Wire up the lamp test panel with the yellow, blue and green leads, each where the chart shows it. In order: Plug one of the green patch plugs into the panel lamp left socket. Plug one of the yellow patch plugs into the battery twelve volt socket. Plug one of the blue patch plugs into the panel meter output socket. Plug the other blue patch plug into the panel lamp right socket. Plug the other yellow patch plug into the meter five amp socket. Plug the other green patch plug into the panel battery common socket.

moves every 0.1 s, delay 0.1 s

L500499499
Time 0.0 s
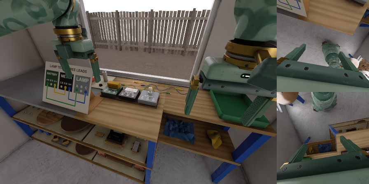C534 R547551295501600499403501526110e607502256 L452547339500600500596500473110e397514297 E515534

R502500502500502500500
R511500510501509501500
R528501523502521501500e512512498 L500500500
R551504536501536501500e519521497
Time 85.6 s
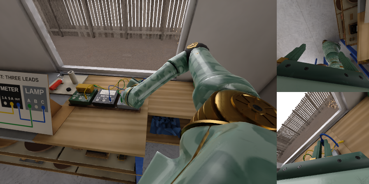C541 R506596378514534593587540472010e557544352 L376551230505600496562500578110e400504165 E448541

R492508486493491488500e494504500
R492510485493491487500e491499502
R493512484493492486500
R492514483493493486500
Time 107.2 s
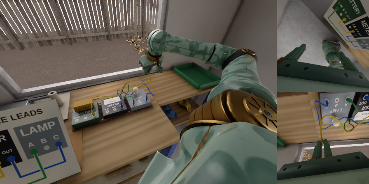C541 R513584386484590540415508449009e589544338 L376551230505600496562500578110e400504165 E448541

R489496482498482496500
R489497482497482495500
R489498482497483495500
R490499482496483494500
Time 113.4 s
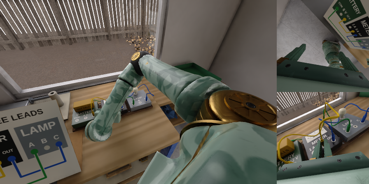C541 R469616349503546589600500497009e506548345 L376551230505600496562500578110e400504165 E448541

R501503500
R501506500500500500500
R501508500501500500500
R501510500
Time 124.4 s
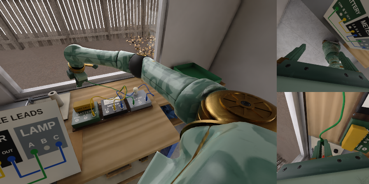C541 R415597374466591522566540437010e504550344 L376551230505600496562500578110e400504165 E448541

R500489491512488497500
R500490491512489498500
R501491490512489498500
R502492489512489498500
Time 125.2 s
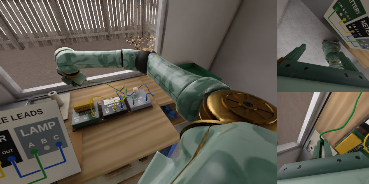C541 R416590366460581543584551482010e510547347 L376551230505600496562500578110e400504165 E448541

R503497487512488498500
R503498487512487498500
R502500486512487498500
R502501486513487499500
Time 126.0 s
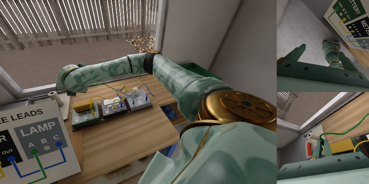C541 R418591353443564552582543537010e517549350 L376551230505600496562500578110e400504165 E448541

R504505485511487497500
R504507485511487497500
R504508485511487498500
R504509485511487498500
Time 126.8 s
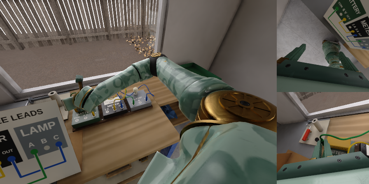C541 R422598340429553547564519575010e522552351 L376551230505600496562500578110e400504165 E448541

R507516484511488497500
R508519482510489498500
R508521482508491498500
R508521483505494498500
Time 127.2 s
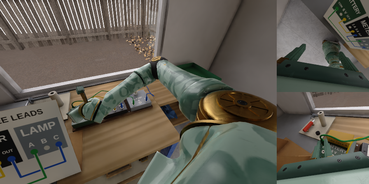C541 R425605333423549541550504587010e523556351 L376551230505600496562500578110e400504165 E448541

R506516488503497499500
R504509492
R503505496
hold
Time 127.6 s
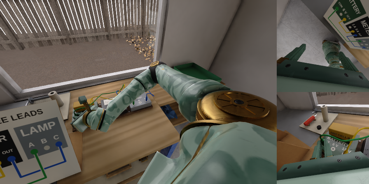C541 R427611328422548540546500589010e523560350 L376551230505600496562500578110e400504165 E448541

hold
R500499500
hold
R499500500
R497500501
R494501503
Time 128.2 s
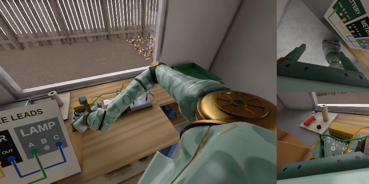C541 R427612329422548540546500589010e523561350 L376551230505600496562500578110e400504165 E448541

R493502504
R493503503
R494503502
R496504501
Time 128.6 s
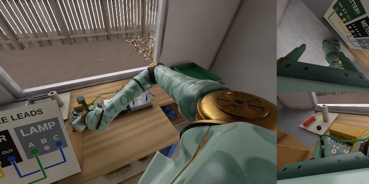C541 R424613330422548540546500589010e521561349 L376551230505600496562500578110e400504165 E448541

R499505500e497499500
R500506500
R500506500
R501505500
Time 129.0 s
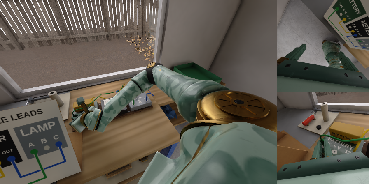C541 R423615330422548540546500589010e520561349 L376551230505600496562500578110e400504165 E448541

R500504500
hold
hold
hold
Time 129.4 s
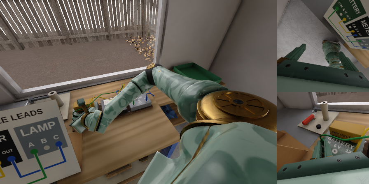C541 R423616330422548540546500589010e519562348 L376551230505600496562500578110e400504165 E448541

R500504500
R500506500
R500508501
R500511501
R500513501
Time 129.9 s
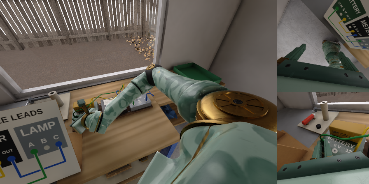C541 R423617330422547540546500589010e519563348 L376551230505600496562500578110e400504165 E448541

R500513501
R500512501
R500512501499500498500
R500509501
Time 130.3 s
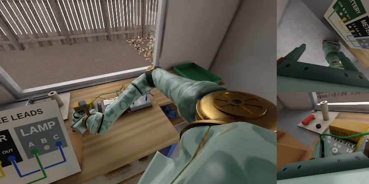C540 R422618331421546541546500589010e519564348 L376551231505600497562500578110e400504165 E448541

R500506501
R500502500
R500500500
R500499500
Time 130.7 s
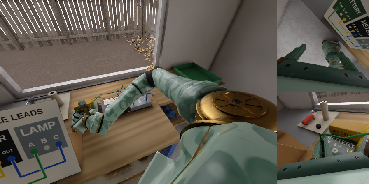C541 R423618330421546541546500589010e520564348 L376551230505600496562500578110e400504165 E448541

hold
hold
R500499500500500500513
hold
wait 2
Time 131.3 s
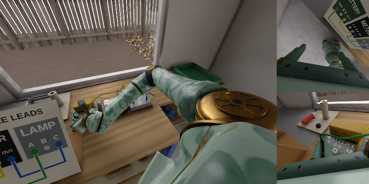C541 R423618330422548540546500589010e520563348 L376551230505600496562500578110e400504165 E448541

hold
hold
R502499499
R504497498
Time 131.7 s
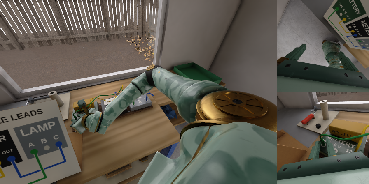C541 R423618330422548540546500589023e519563348 L376551230505600496562500578110e400504165 E448541

R507494497
R511490495
R515485494
R519479494
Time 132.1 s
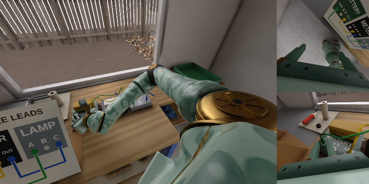C541 R426615329422548540546500589023e522563349 L376551230505600496562500578110e400504165 E448541

R521474496499501498500
R522472500497504496500
R523470504495508494500e511478506
R524471507493511492500e508475505
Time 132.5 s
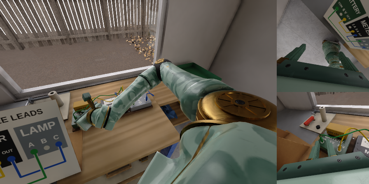C541 R435605328424551541548501588023e528557351 L376551230505600496562500578110e400504165 E448541

R525471508492512491500e508474504
R525472507492512490500
R525473507493512490500
R524474507493512490500
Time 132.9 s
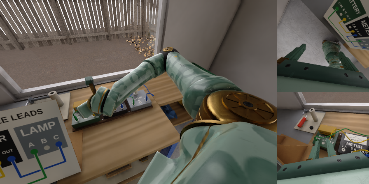C541 R445592331439564546562502578023e532547353 L376551230505600496562500578110e400504165 E448541

R519478506494510492500
R513485503496506495500
R507492502498504497500
R503497501499502498500
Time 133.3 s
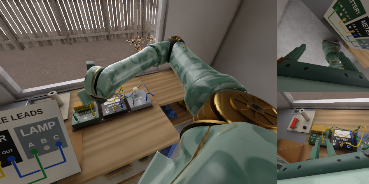C541 R454583334453574548572501569023e535537353 L376551230505600496562500578110e400504165 E448541

hold
hold
R500499500
hold
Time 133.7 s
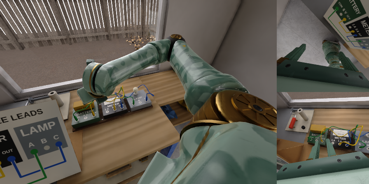C541 R454583334455575548573500568023e535537353 L376551230505600496562500578110e400504165 E448541

hold
hold
hold
hold
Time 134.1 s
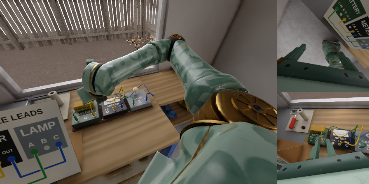C541 R454583334455575548573500568023e534537353 L376551230505600496562500578110e400504165 E448541

hold
hold
hold
hold
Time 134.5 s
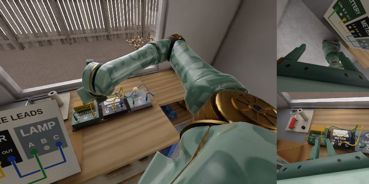C541 R454583334455575548573500568023e534537353 L376551230505600496562500578110e400504165 E448541

done
